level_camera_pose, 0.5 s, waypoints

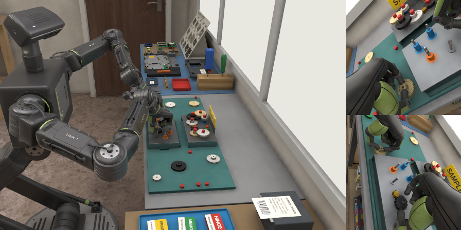R -46 669 1053, 0 100 0, 56 0 83, 21, tips 17 22 106, 17 72 108, 7 44 73, -10 40 63, -22 39 58. L -73 698 1226, 0 100 0, -99 0 -11, 3, tips 18 -33 106, 19 -59 108, 6 -45 66, -10 -42 59, -22 -41 53. Base. Camera 715, 1 49 87, 100 -2 0
R489667513500600500556500583021t500500500i500500500m500500500r500500500l500500500 L482674556500600500401500489003t500500500i500500500m500500500r500500500l500500500 B500500500

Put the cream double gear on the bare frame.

R499651506500600500570500572016t500503500i500497499m499500501r500500502l500500501 L482674557500600500401500489000t500498499i501504498l501500499
